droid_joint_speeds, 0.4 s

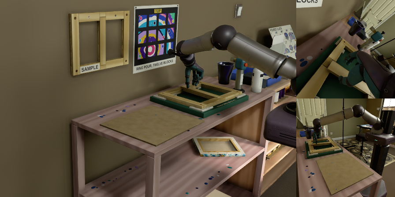R joints -5 69 -45 51 5 59 78, 692 -258 75, 1 -1 -100, -4 -100 1, 46, tips 15 16 124, 24 77 125, 6 77 125, -10 40 66, -22 39 60. Torso joints 773. Base. Camera -258 1336 584, 58 -75 -31, -78 -62 3

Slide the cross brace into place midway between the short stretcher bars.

[0.00, 0.05, 0.01, 0.01, 0.00, -0.05, 0.03, 0.64, 0.000, 0.012, 0.001, 0.000, -0.015, 0.000, 0.000, -0.016, 0.000, 0.000, 0.000, 0.000, 0.000, 0.000, 0.000, 0.000, -0.001, 0.000, 0.000]
